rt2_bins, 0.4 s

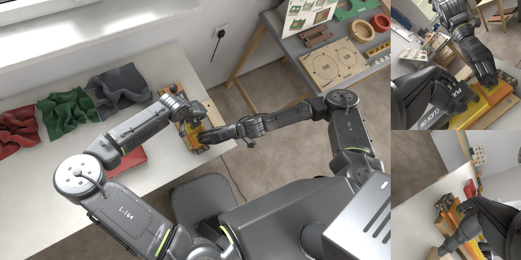R 369 -21 52, 39 10 -92, -13 99 5, 81, tips 13 -10 103, 16 90 104, 4 89 105, -11 90 102, -24 88 86. L 442 36 125, -1 0 -100, -6 100 1, 41, tips 12 -12 105, 18 -66 105, 3 -66 105, -10 -67 102, -23 -69 91. Base. Camera 244 231 866, 20 -23 -95, -36 -92 15

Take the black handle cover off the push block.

0 128 128 128 128 128 128 27 128 128 128 128 128 128 128 128 128 128 128 128 128 128 128 128 128 128 128 128 128 172 128 122 128 128 135 128 128 134 129 128 135 128 128 135 128 128 128 128
